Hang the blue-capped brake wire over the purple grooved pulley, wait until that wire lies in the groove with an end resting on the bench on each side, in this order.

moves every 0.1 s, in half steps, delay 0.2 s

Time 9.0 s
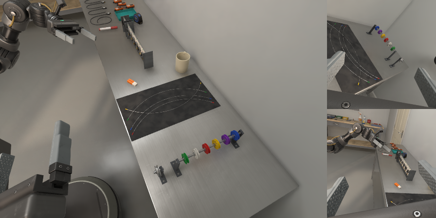C555 R447565279471510595587461531110e492610195 L422599402586520454465458416110e318622407

hold
B505500500
B518500500
B534500500
B546500500
B551500500
B547500500
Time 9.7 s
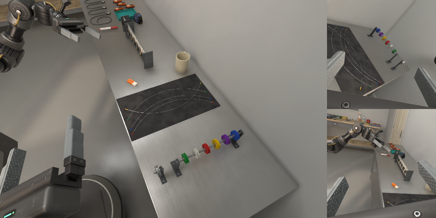C555 R457564283471510595587461530110e503610199 L432599407587520454465458416110e329622412

B534500501
B517500501
hold
hold
hold
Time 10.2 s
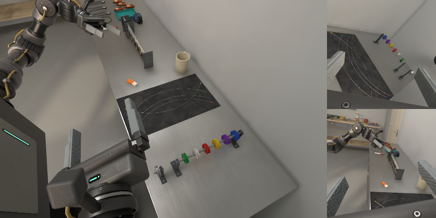C555 R471565290470510595587461531110e516610206 L446599414586520454465458416110e342622418

hold
hold
hold
hold
hold
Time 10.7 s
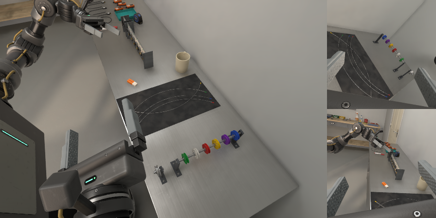C555 R471565290471510595587461531110e516610206 L445599414587520454465458416110e342622418

hold
hold
L514510492501496506492
L528522484505492513478
L545536474509488523500
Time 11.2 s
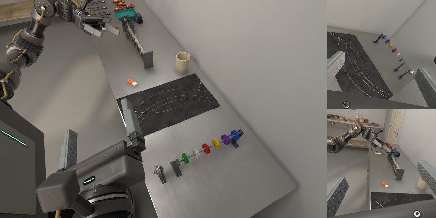C555 R471565290471510595587461531110e516610206 L446600413587521455466458416110e342622418

L558544468512486528467
L561548466511484531500
L558548468510482529480e552462521
L558550468511482531500e590496519
L565554464512482532483e618500519
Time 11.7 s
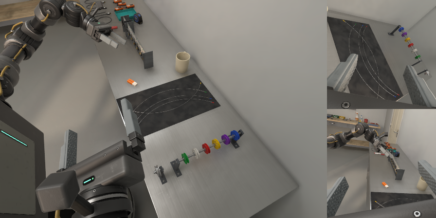C555 R471565290471510595587461531110e516610206 L458610406584543467485459410059e346611422

L568554462513482534500e627482515
L568554462514480536483e631472509
L565552461514480536500e631460502
L564556460514480536490e633452493
L563564461513482534500e622440486
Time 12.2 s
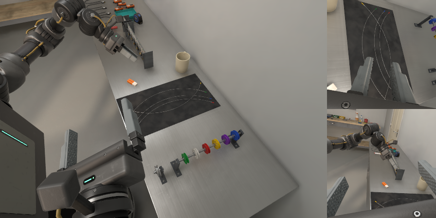C555 R471565290471510595587461531110e516610206 L474623398573567484509468406026e376608425

L562572463513482534500e621432477
L559580465514480536500e621434468
Re500504500 L557588466514480536500e627446455
Re500504500 L553592464513482534500e624456446
L551596465512482532500e617462438
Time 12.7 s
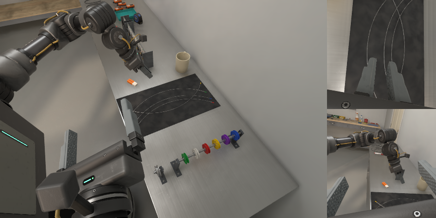C555 R471564290471510595587461531110e516610206 L489640389552586503531484406018e405594419

L543586470512484528500e602468437
L535568477509486523500e585472440
L521544485505492516500e554486459
L511522491e528490477
Le508496493
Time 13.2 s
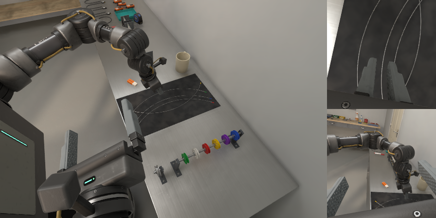C555 R471565290471510595587461531110e516610206 L498658383531594515544500410018e427587405

hold
hold
hold
L502504499499500503500
L503508501497500506500
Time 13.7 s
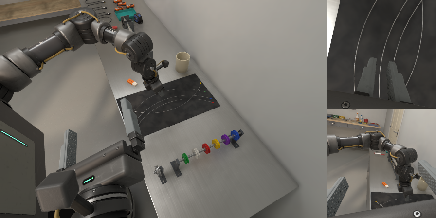C555 R471565290471510595587461531110e516610206 L499658383531594515544500410018e428586404

L503510501495500508500e509492492
L503510501495500508500e512484488
L503510501496500509500e510484489
L501510502496500509500e510492489
L503508501496500509500e510492489
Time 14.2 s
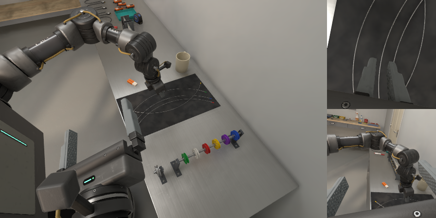C555 R471565290471510595587461531110e516610206 L499661383525596512544500410018e430584402

L503510501497500506500e510490489
L503510501497500506500e514486485
L503510501495500508500e514486485
L503510501496500509500e514492485
L503510501496500509500e514494485
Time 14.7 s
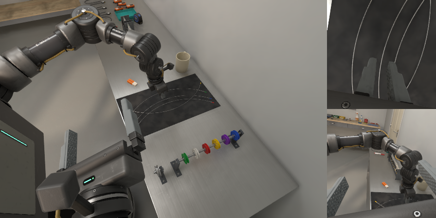C555 R471565290471510595587461531110e516610206 L500663383519598509544500410018e433582399

L503512501496500509500e514496485
L503510501495500508500e512494486
L503508501495500508500e514494485
L503508501498500508500e515494482
L503508501498500508500e517498481
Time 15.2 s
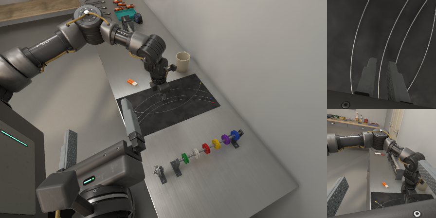C555 R471565290471510595587461531110e516610206 L501666383512599505544500410018e436580396

L503510501496500509500e517502481
L503510501495500508500
L503510501495500508500
L503512501495500508500
L503512501496500509500
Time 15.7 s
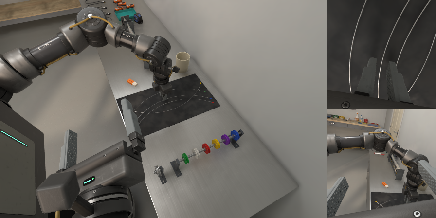C555 R471565290471510595587461531110e516610206 L501668383505600502544500410018e440581391

L501516502
L500518500499500505500
L499520503
L500518500
hold
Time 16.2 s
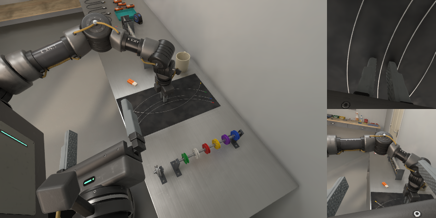C555 R471565290471510595587461531110e516610206 L502672384500600500544500410018e444584388

hold
L500510500500500500497
hold
L500510500500500500497
L500510500500500500497
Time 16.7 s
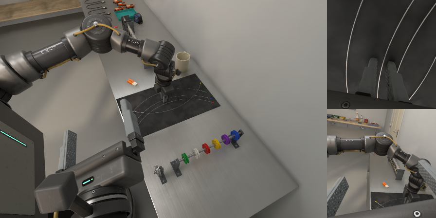C555 R471565290471510595587461531110e516610206 L502672384500600500544500410014e444584388

L501510502500500500497
hold
L501510502500500500497
hold
L501510502500500500497
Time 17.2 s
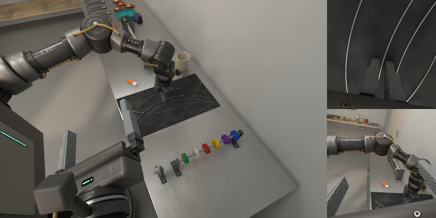C555 R470564290471510595587461531110e516610206 L502672383500600500544500410003e444584388

hold
hold
hold
hold
hold
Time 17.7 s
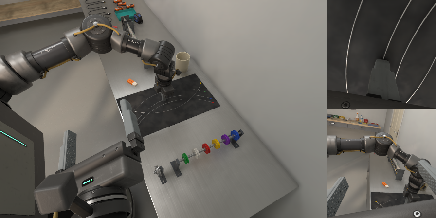C555 R470564290471510595587461531110e516610206 L502672384500600500544500410000e444584388

hold
R501500502
hold
L498502504
L494484513
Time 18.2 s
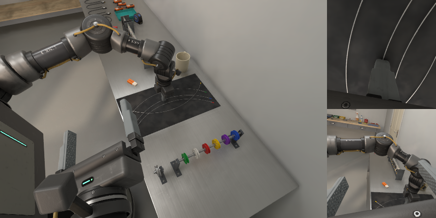C555 R470564290471510595587461531110e516610206 L502672384500600500544500410000e444584388

L490460522500502500500e486462511
L489434525503504498500e483438507
L487416522506512499500e480430505
L490400515511522496500
L496392509514530496500
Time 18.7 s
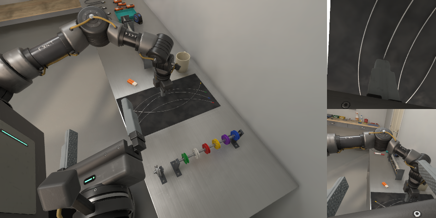C555 R471564290471510595587461531110e516610206 L500662388501600502541501409000e441575389

L500390500519534496500e480406477
L503396494521536497500e485408467
L506406483521536497500e491420461
L510416478522536498500e494434459
L511424475522536498500
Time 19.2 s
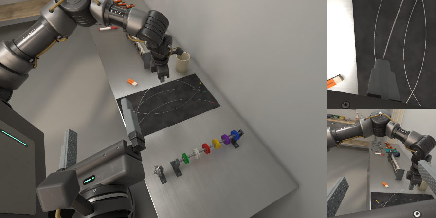C555 R471564290471510595587461531110e516610206 L500638388506599515515514402000e436555385

L514426476523536500500
L513428474522534498500
L511432475522530498500
L509444481518526499500
L506460487512518500500
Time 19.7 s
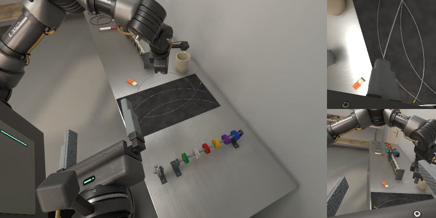C555 R471565290471510595587461531110e516610206 L503620382514594531488532406000e435543375

L503480494
L502494499502502499500
hold
L500500500
hold
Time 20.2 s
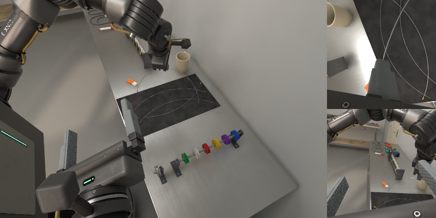C555 R471565290471510595587461531110e516610206 L504615380517592535481537409000e434539372

hold
hold
hold
hold
L512492493505506497500
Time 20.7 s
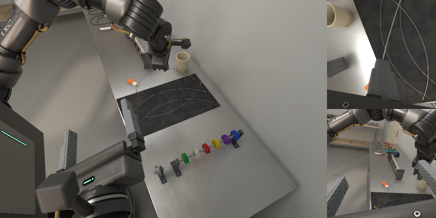C555 R471565290471510595587461531110e516610206 L504615380517592534481537409000e434539372

L528482484510512494500
L546470473520518491500
L557462466525520487500
L565458461529524485500
L567456460528526484500
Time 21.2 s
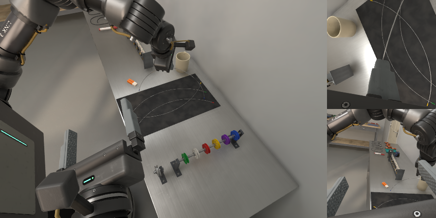C555 R471565290471510595587461531110e516610206 L511610376526587542474548416000e437538365

L571454458528526484500
L569454459529526483500
L571454456529528483500
L569456452528528484500
L571460447524530486500
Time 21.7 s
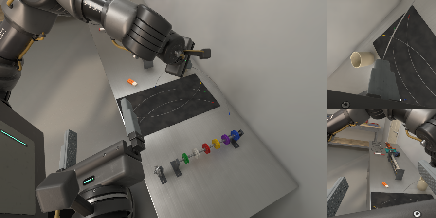C555 R471565290471510595587461531110e516610206 L527600366546571553466569436000e441536351

L570468442520534486500e514512473
L567480437514538489500e516522500
L563494433509540492500e516526511
L560506432504542495500
L556520430502540496500
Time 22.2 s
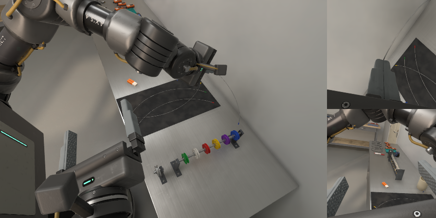C555 R471564290471510595587461531110e516610206 L544593352566559546458581458000e444539346

L545544439501532497500
L533570453499524498500
L519588473
L508596486500506500500
L504596491e528558512
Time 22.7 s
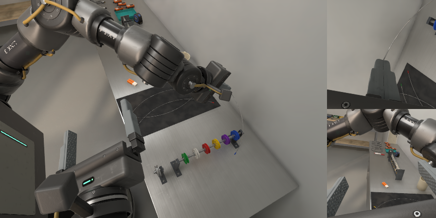C555 R471565290471510595587461531110e516610206 L554605339576557530451582469000e449547347

L501596490e529564513
L503594489
L506588487e526566501
L509574481e524566497
L512560472
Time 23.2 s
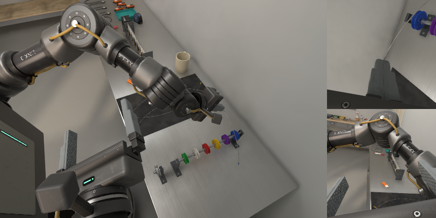C555 R471565290471510595587461531110e516610206 L555627337577557530451582470000e456562349

L515548466
L515544463e517548469
L515538463e514550476
L514534469
L508520479
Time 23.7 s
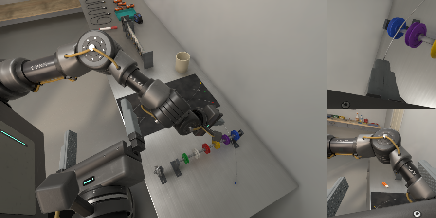C555 R471565290471510595587461531110e516610206 L558640329576557530451582470000e460574343

hold
L499500498
hold
hold
hold
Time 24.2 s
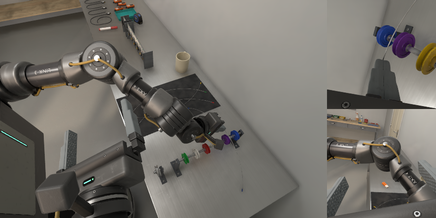C555 R471565290471510595587461531110e516610206 L559642326577557530451582470000e461578341

hold
hold
hold
hold
hold
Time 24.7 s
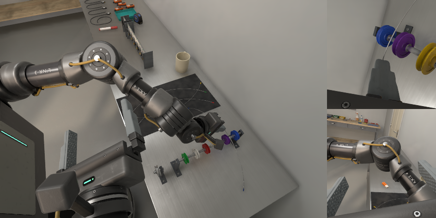C555 R471565290471510595587461531110e516610206 L559642326577557530451582470000e461578341

hold
hold
hold
hold
hold
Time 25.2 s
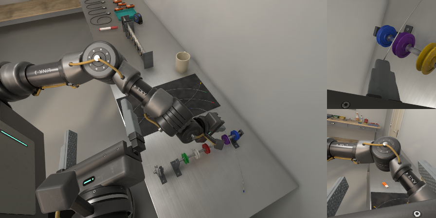C555 R471565290471510595587461531110e516610206 L559642326577557530451582470000e461578341

hold
hold
hold
hold
hold
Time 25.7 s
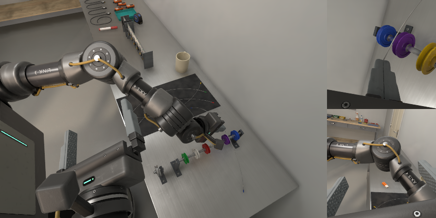C555 R471565290471510595587461531110e516610206 L559642326577557530451582470000e461578341

hold
hold
hold
hold
hold
